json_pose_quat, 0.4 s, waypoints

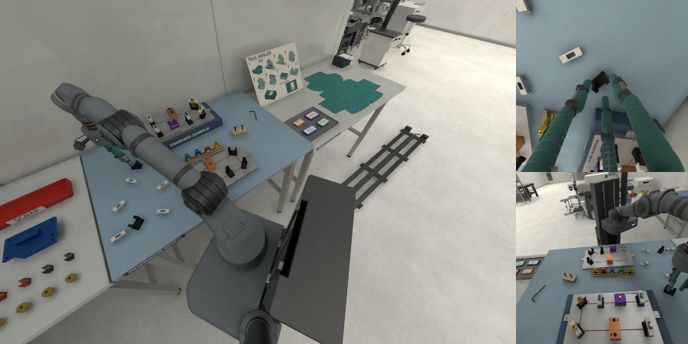R 702 -142 62, 3 -1 -100, 88 47 2, 44. Base. Camera -33 101 663, 22 -54 -81, -92 -38 0
{"arm": {"position": [0.702, -0.142, 0.062], "rotation": [0.013, 0.513, 0.858, 0.005], "gripper": 0.044}, "base": [0.000, 0.000, 0.000]}

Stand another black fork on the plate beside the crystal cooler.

{"arm": {"position": [0.703, -0.142, 0.018], "rotation": [0.001, 0.516, 0.857, 0.003]}}
